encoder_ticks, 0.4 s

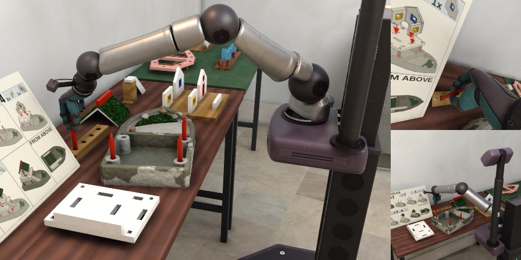R joints -39 57 -29 57 -8 47 61, 720 224 107, 0 0 -100, 87 -48 0, 6, tips 16 35 124, 23 57 125, 6 56 125, -10 41 57, -21 41 51. Torso joints 645. Camera 50 1208 635, 25 -87 -43, -96 -29 1
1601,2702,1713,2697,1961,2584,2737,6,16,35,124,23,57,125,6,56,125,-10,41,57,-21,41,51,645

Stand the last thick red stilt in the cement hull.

1545,2568,1685,2864,1933,2554,2734,0,16,45,121,22,52,124,6,51,123,-10,43,55,-21,41,52,645
